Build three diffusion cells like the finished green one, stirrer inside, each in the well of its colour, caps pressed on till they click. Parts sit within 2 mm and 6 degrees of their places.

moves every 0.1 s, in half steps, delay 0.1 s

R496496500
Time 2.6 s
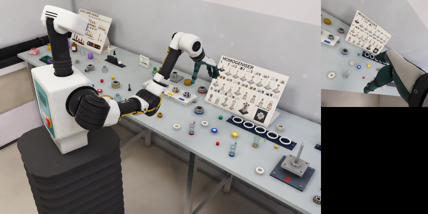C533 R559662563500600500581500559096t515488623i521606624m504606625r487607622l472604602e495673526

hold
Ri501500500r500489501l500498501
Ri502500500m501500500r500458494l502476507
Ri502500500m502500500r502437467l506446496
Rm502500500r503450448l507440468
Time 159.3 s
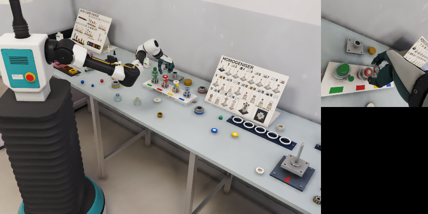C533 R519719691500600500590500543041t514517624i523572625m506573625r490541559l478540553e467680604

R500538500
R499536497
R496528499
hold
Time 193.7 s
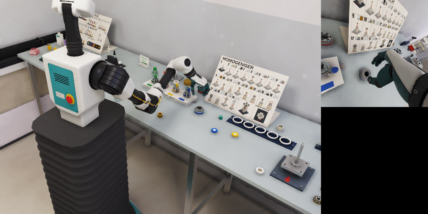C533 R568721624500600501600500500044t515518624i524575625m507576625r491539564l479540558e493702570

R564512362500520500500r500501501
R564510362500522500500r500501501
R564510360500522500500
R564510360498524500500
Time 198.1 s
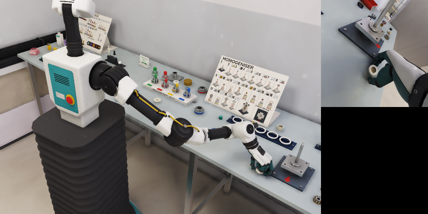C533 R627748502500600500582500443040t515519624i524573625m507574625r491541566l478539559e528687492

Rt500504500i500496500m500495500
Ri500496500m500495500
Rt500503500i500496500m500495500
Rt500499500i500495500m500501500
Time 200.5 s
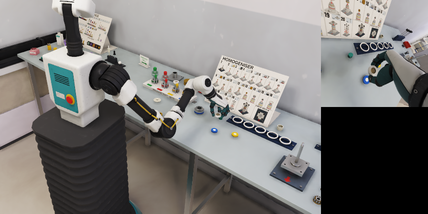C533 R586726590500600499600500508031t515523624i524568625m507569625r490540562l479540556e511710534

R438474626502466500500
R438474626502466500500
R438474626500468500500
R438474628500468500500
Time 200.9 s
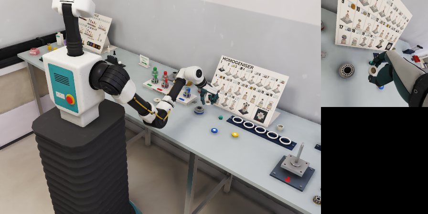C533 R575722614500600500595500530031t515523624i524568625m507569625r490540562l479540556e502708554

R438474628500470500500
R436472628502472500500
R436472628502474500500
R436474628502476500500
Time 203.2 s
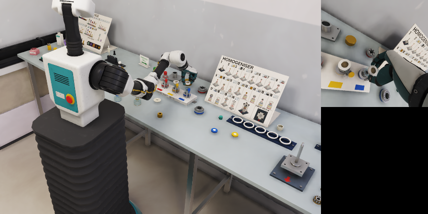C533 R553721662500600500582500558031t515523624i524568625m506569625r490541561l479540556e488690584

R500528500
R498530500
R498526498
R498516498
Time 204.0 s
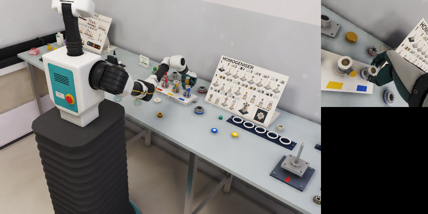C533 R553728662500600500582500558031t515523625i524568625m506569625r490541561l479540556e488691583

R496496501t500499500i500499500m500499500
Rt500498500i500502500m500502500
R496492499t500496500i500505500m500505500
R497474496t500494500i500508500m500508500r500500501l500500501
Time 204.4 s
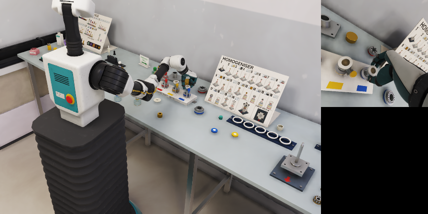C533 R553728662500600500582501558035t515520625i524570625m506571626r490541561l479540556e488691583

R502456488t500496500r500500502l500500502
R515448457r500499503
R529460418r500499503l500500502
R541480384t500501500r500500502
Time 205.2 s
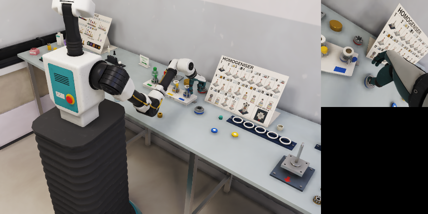C533 R564722633500600500582500558044t515517625i524576625m506577626r490540566l479539559e494704567

R548512362
R548512364
R548512362
R548514364500500500500
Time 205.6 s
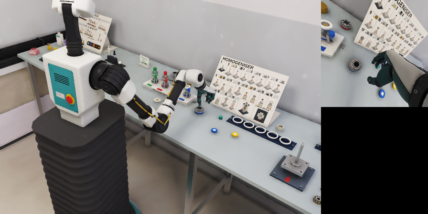C533 R574725607500600500582500558044t515518625i524576625m506576626r490540566l479539560e505711542

R547520367
R541532384
R533546403
R518552440
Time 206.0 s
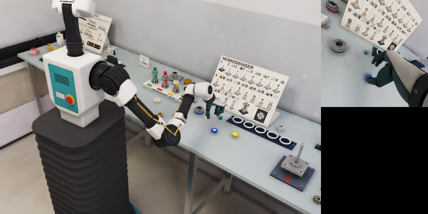C533 R583730583500600500581500558044t515518625i524576625m506576626r490540566l479539560e517705509

R509548468
R501528492
R500512498
hold
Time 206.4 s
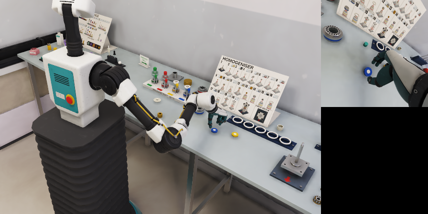C533 R584738577500600500581500558044t515518625i524576625m506576626r490540566l479539560e517702498

hold
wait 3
R498496502
hold
hold
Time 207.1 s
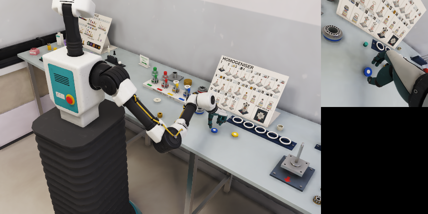C533 R585738577500600500582500558044t515518625i524576625m506576626r490540566l479539560e517702498

hold
R498508502
R498522502
R498536502
R498540500
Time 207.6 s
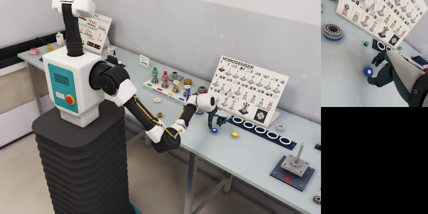C533 R585741577500600500581500558044t515518625i524576625m506576626r490540566l479539560e516703499

R498534500
R498526500
R498514500
hold
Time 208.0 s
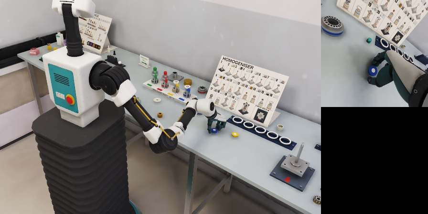C533 R585748577500600500581500558044t515518625i524576625m506576626r490540566l479539560e513706501

hold
Rt500505500i500495500m501495500
hold
Rt500505500i500495500m500495500
Rt500506500i500495500m500495500
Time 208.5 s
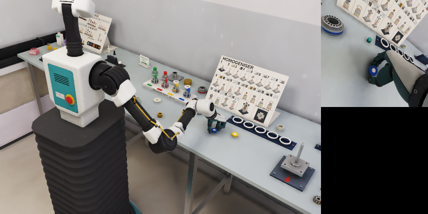C533 R585748577500600500581500558038t515520625i524573625m507572625r490540566l479539560e513707502

Ri500495500m500495500
Rt500506500i500495500m500494500
Rt500501499i500495500m500500499
Rt500506499i499499500m500498499
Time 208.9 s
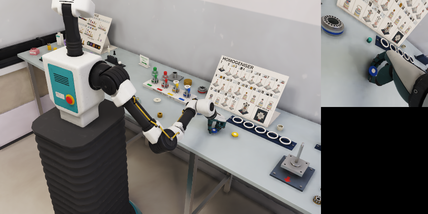C533 R585748577500600500581500558031t515522625i524567625m507568626r490540566l479539560e513707502

R498496502t500507499r500500498l500500498
R497478509r500500497
R500458522m500497499l500500497
R499444557500498498500i500498499r500501498
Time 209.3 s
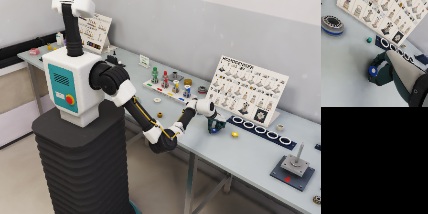C533 R585747578500600500582500558031t515523625i524568626m507569626r490540564l479539558e513707502

R497444590500496500500
R492448621500494500500
R486450634500492500500
R477452640500492500500
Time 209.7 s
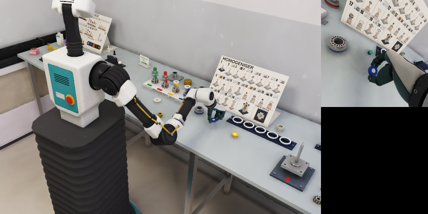C533 R585738592500600500580500560031t515523625i524568625m507568626r490541562l479539556e513709519

R470452635500490498500
R460452634500490498500
R451450632500490498500
R442452627500492500500
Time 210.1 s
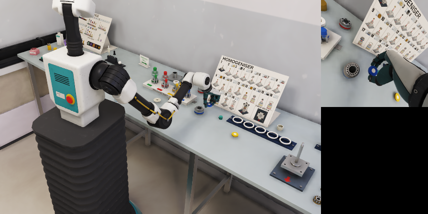C533 R580729618500600500577500564031t515523625i524568625m507568626r490541562l479539556e508707549

R436452624500492500500
R427454620500492500500
R420454617502492498500
R418464603502494498500
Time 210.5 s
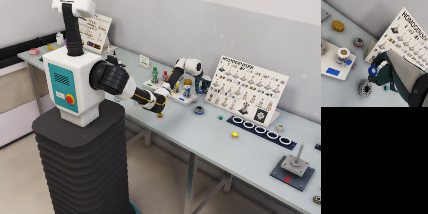C533 R569721642499600500573501569031t515523625i524568625m507568626r490541562l479539556e500698570

R424476590502494500500
R441498562
R462514539
R480516515
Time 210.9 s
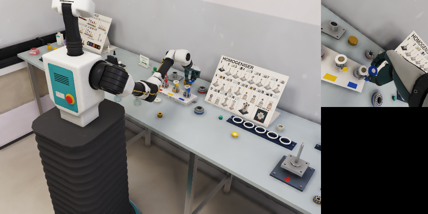C533 R555717659500600500570500571031t515523625i524568625m507568626r490541562l479539556e491691581

R491506506
hold
hold
hold
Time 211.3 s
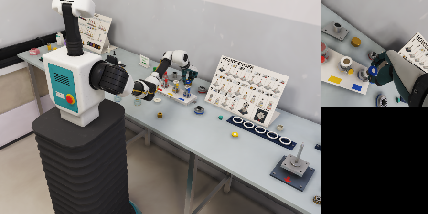C533 R553719662500600500570500571031t515523625i524568625m507568626r490541562l479539556e490691582

hold
hold
R495498497
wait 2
R498494498
hold
R498496500
R500504500
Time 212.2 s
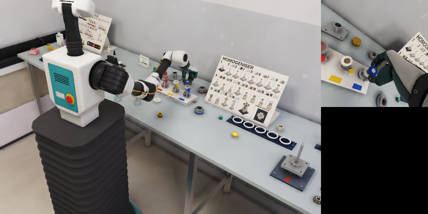C533 R553719661500600500570500571031t515523625i524568625m507568626r490541562l479539556e490691582

R500512502
R500522502
R498528502
R498528500
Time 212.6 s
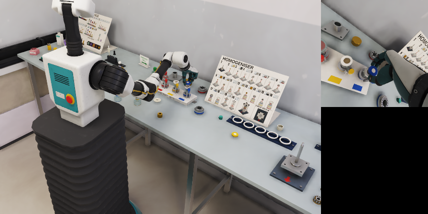C533 R553722662500600500570500571031t515523625i524568625m507568626r490541562l479539556e490691582

R498520498
R498510498
hold
hold
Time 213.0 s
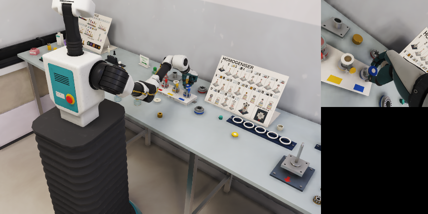C533 R553727662500600500570500571031t515523625i524568625m507568625r490541562l479539556e490692581

R498496498t500504499m500498500r500500499
Rt500501500i500499500m500499500
R498494498t500499500i500501500m500501500r500500501
R496490499t500497500i500503500m500503500r500500501
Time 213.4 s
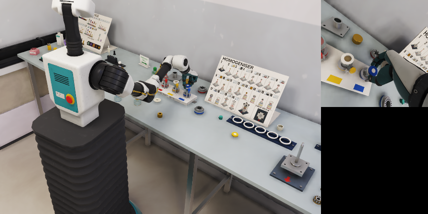C533 R553727662500600500570500571031t515522625i524568625m507569626r490541562l479539556e490692581

R498472498t500495500i500506500m500505500
R501452492t500494499i500507500m500507499r500500501l500500502
R520440464t500497499r500500502
R541446428
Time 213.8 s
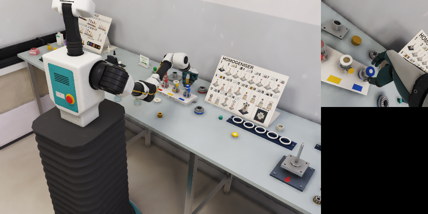C533 R554720660500600501570500571044t515516624i524575625m507576625r490541564l478539558e491692581

R562474396t500501500r500500502l500500501
R571500381l500500501
R576520372r500499501
R578524371
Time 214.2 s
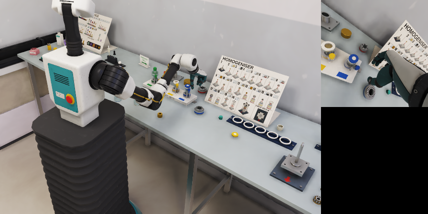C533 R566718642500600501570500571045t515517624i524576625m507577625r490541565l478539559e497698572

R576526374m500499500
R574524374
R574524374
R574524374
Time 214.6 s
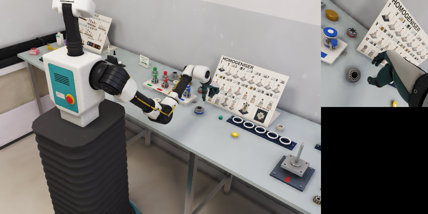C533 R581723618500600500570500571044t515517624i524576625m507576625r490540566l478539559e510704551

R576526374
R576524374
R576524374
R575524376
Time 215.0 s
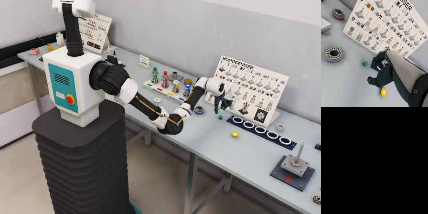C533 R595729594500600500570500571044t515517624i524576625m507576625r490540566l478539559e521702527

R570526385
R562530396
R544530424
R526528451
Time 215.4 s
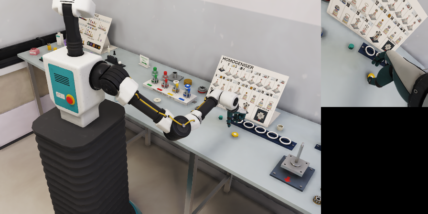C533 R608735573499600500570500571044t515517624i524576625m507576625r490540566l478539559e527694509

R510518476
hold
hold
hold
R498508500
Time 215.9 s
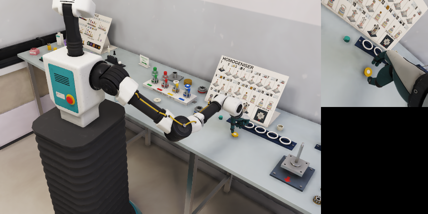C533 R611738569500600500570500571044t515517624i524576625m507576625r490540566l478539559e528692506

R498522502
R498534502
R498538502
R498534500
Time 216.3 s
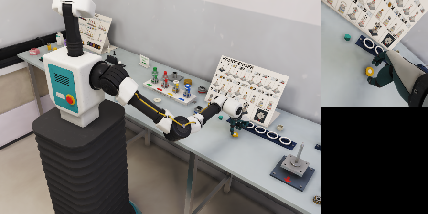C533 R611742569499600500570500571044t515517624i524576625m507576625r490540566l478539559e527694508

R498526498
hold
R496504501
R496498501
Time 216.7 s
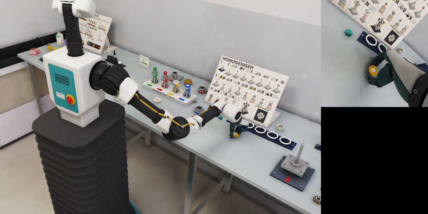C533 R611748569500600500570500571044t515517624i524576625m507576625r490540566l478539559e526696510

hold
hold
Rt501505500i500495500m500496500
hold
Ri500495500m500496500
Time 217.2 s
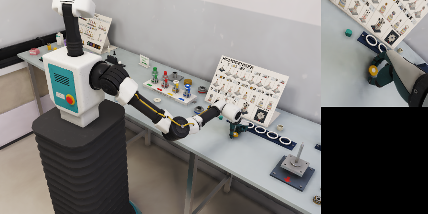C533 R611748569500600500570500571040t515518624i524573625m507574625r490540566l478539559e526696510

Rt500505500i500495500m500496500
Ri500495500m500496500
Rt500505500i500495500m500496500
Rt500501500i500495500m500496501
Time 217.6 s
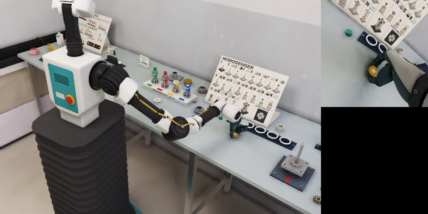C533 R611748569500600500570500571032t515521625i524568625m507569625r490540566l478539559e526696510

Rt500502500i500499500m499500500
Rt501505499i499499499m500500499r500500499l501500499
Rr500500498l501500498
R494486503t501507499i499498500m500498500r500500497
R488466512i500497500l500500498
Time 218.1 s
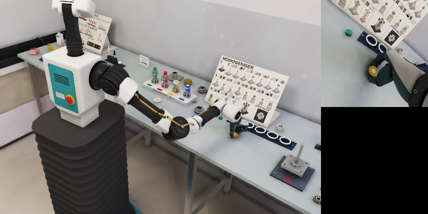C533 R611748569500600500570500571032t515522624i524567625m507569625r490540564l479539558e526696510

R472446537500498498500
R447442572500494498500i500496499m500497499r500501498
R424446604500492500500
R412452620500490500500
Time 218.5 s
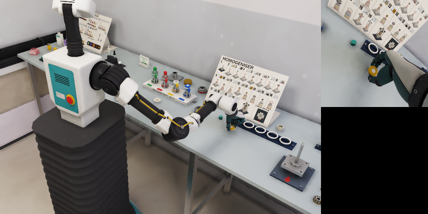C533 R605740578500600500569500573031t515522624i524567626m506568625r490540562l479539556e525697510

R409456625500490500500
R409458625500488500500
R409456625500488500500
R409456625500486500500
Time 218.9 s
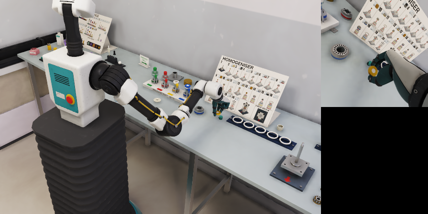C533 R589732601500600500563500577031t515522625i524567626m506568625r490541561l479539556e519704526

R408456627500486500500
R408456627500484500500
R407456625500486500500
R409458623500486500500
